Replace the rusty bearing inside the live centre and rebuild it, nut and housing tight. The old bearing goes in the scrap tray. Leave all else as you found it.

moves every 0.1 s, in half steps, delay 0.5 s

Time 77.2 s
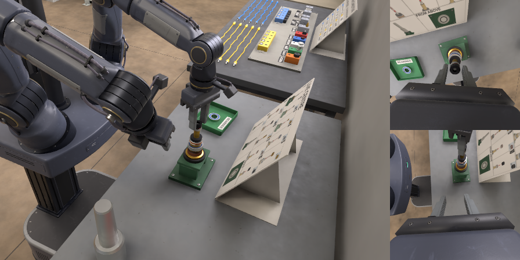C540 R488626388519586547593500462044e407548386 L513640425500600500427500432035e449558463

L498498501500610500500
L499498502500610500500
L499498502499608502500
L499498502499610502500
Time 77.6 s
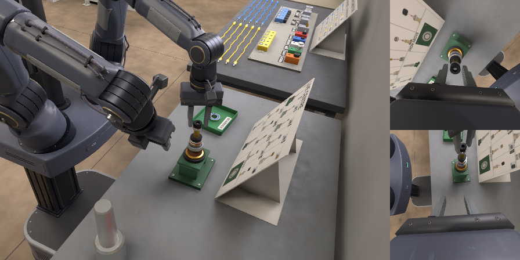C540 R488626388519586547593500462044e407548386 L513640425500600500401500490035e454556469

L497500503500610500500
L497498503500608500500
L499498502500610500500e520502516
L499500502500608500500
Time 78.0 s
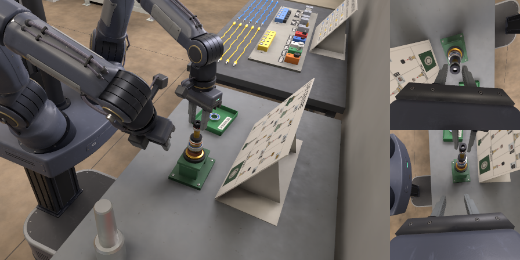C540 R488626388519586547593500462044e407548386 L513640425501600500426500567035e459554475

L498500501500610500500
L499498502499608502500
L499498502499610502500
L499498502500608500500
